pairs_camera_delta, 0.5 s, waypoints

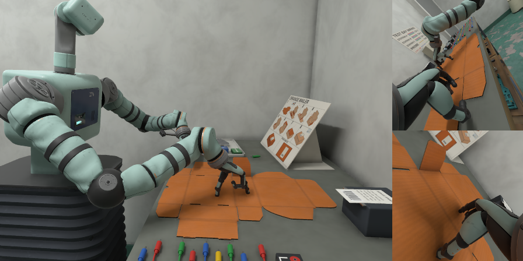R 115 193 818, 1 98 21, 98 -5 17, 61, tips 13 -11 102, 13 87 104, 5 37 63. L -33 130 1052, 8 100 5, -42 -1 91, 22, tips 13 -15 91, 14 -63 91, 5 -37 62. Base. Camera 368, 0 -98 -20

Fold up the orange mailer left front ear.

R: position x=-1 y=+12 z=+1 rotation rx=-0.1 ry=-0.3 rz=+0.4 grip=-15 thumb thumb_x=+1 thumb_y=+6 thumb_z=+1 index index_x=+1 index_y=-13 index_z=+3 middle middle_x=+0 middle_y=+0 middle_z=+0 | L: position x=+1 y=+28 z=+3 rotation rx=-0.2 ry=-0.1 rz=+0.5 grip=+1 thumb thumb_x=+0 thumb_y=+0 thumb_z=+0 index index_x=-1 index_y=-1 index_z=+0 middle middle_x=-1 middle_y=+0 middle_z=+0 | base forward=+0 left=+0 turn_left=+0.0
